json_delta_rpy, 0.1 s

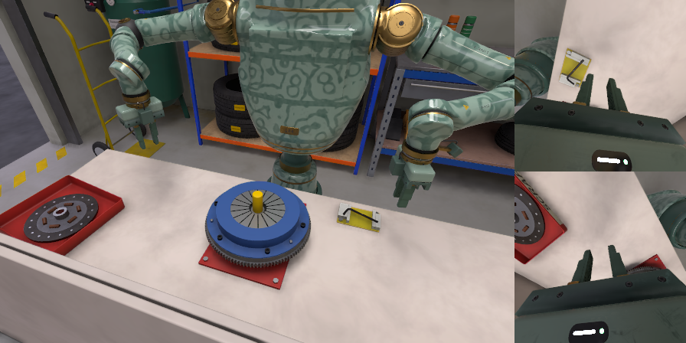R 342 -376 205, 0 -1 -100, -87 50 -1, 30. L 311 325 161, 0 1 -100, 98 21 0, 26. Base. Camera 922 168 642, -75 -27 -60, -33 94 -1

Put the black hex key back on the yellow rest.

{"left": {"position": {"x": 7.6, "y": 7.0, "z": 12.6}, "rotation": {"roll": 0.0, "pitch": 0.0, "yaw": 4.5}}}
